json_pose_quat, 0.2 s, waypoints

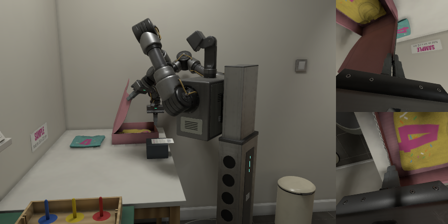R 512 -138 77, 1 0 -100, 74 67 0, 0. L 500 109 275, 70 25 -66, -15 97 22, 5. Base. Camera -615 1251 534, 58 -79 -21, -80 -59 0
{"right": {"position": [0.512, -0.138, 0.077], "rotation": [0.002, 0.408, 0.913, 0.001], "gripper": 0.000}, "left": {"position": [0.500, 0.109, 0.275], "rotation": [0.388, -0.025, 0.912, 0.129], "gripper": 0.005}, "base": [0.000, 0.000, 0.000]}

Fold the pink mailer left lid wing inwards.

{"right": {"position": [0.512, -0.138, 0.074], "rotation": [0.001, 0.407, 0.913, 0.000]}, "left": {"position": [0.500, 0.108, 0.273], "rotation": [0.385, -0.029, 0.913, 0.130], "gripper": 0.008}}
